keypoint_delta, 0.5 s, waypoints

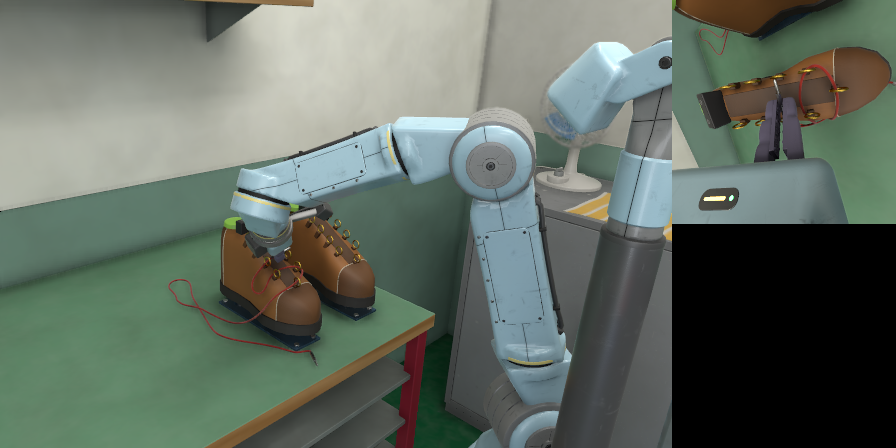R -83 407 911, 5 76 65, 63 48 -61, 5. Base. Camera 563, 2 36 93, 100 -5 0

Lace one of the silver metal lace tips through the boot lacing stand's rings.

R466432558509540446505527448 B500500500
